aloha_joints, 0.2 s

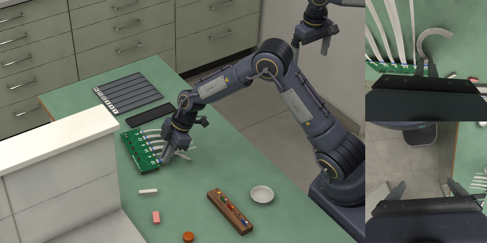R joints -47 31 4 73 -15 92 52, 371 65 284, 0 0 -100, 0 100 0, 110. L joints 7 35 -32 91 -30 34 72, 462 539 23, 8 40 -91, -99 16 -2, 10. Torso joints 493. Camera -757 1223 1347, 65 -40 -64, -53 -85 -1
[0.129, 0.605, -0.559, 1.580, -0.527, 0.599, 1.251, 0.09, -0.818, 0.540, 0.070, 1.282, -0.256, 1.597, 0.913, 1.00, 0.493]

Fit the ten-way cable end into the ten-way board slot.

[0.139, 0.607, -0.558, 1.572, -0.525, 0.597, 1.243, 0.07, -0.818, 0.541, 0.070, 1.281, -0.256, 1.598, 0.913, 1.00, 0.493]
